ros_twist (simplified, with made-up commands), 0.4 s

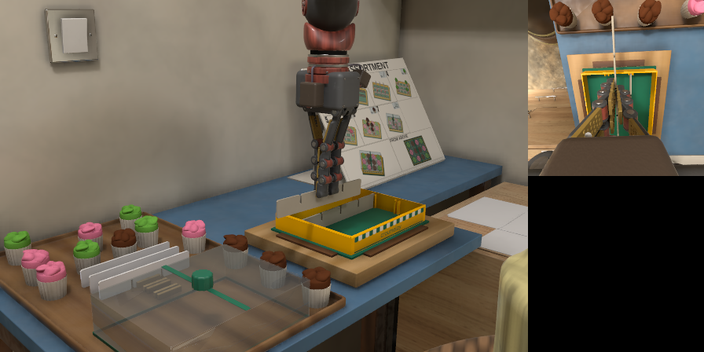R 357 -614 124, -1 5 -100, 91 -41 -3, 2. Camera 125 243 393, 35 -89 -28, -93 -36 0

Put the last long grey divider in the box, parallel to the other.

twist: {linear: {x: -0.111, y: -0.141, z: -0.008}, angular: {x: -0.01, y: -0.05, z: 0.00}}
gripper: {position: 0.000}
